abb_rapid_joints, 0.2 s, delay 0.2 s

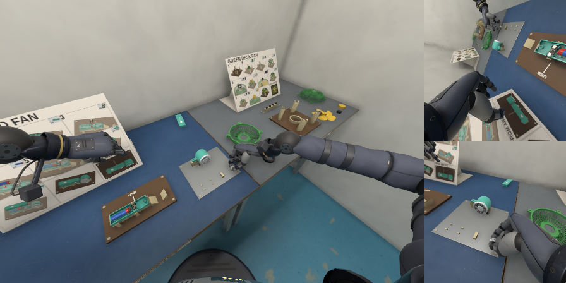R joints 71 59 -87 117 84 -37 31, 454 -100 25, -27 42 -87, 85 53 0, 0, tips 15 37 124, 16 56 126, 7 44 68, -10 40 60, -21 40 55. L joints 62 94 -60 129 96 -46 -44, 439 319 125, 43 16 -89, -35 94 0, 29, tips 15 -16 124, 15 -77 125, 6 -44 74, -10 -40 66, -22 -39 59. Torso joints 591. Base. Camera 131 -3 504, 70 -3 -72, -4 -100 0
T_ROB_R: MoveAbsJ [71.3,59.3,-87.1,116.7,84.5,-37.1,31.2], vmax, fine, tool0;
T_ROB_R: g_MoveTo 0.0;
T_ROB_R: Set_thumb [14.9,37.3,124.2];
T_ROB_R: Set_index [16.0,56.3,125.6];
T_ROB_R: Set_middle [6.6,43.5,68.3];
T_ROB_R: Set_ring [-9.8,40.2,60.4];
T_ROB_R: Set_little [-21.4,39.7,54.7];
T_ROB_L: MoveAbsJ [61.6,94.2,-59.8,129.3,95.5,-45.5,-44.2], vmax, fine, tool0;
T_ROB_L: g_MoveTo 29.1;
T_ROB_L: Set_thumb [15.2,-16.2,124.2];
T_ROB_L: Set_index [15.1,-76.8,125.2];
T_ROB_L: Set_middle [6.5,-43.8,74.3];
T_ROB_L: Set_ring [-9.8,-39.9,65.6];
T_ROB_L: Set_little [-21.6,-39.3,59.0];
Set_torso [590.8];
Set_base [0.0,0.0,0.0];

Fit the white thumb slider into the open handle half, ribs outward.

T_ROB_R: MoveAbsJ [74.0,59.8,-85.1,118.6,86.3,-40.4,33.1], vmax, fine, tool0;
T_ROB_R: g_MoveTo 0.2;
T_ROB_R: Set_thumb [15.1,44.3,122.3];
T_ROB_R: Set_index [17.0,49.4,123.4];
T_ROB_R: Set_middle [6.6,43.5,65.7];
T_ROB_R: Set_ring [-9.8,41.2,57.8];
T_ROB_R: Set_little [-21.3,40.6,53.1];
T_ROB_L: g_MoveTo 29.2;
T_ROB_L: Set_thumb [15.3,-16.2,124.2];
T_ROB_L: Set_index [15.2,-76.1,125.1];
T_ROB_L: Set_middle [6.5,-43.8,74.4];
T_ROB_L: Set_ring [-9.8,-39.9,65.8];
T_ROB_L: Set_little [-21.5,-39.3,59.1];
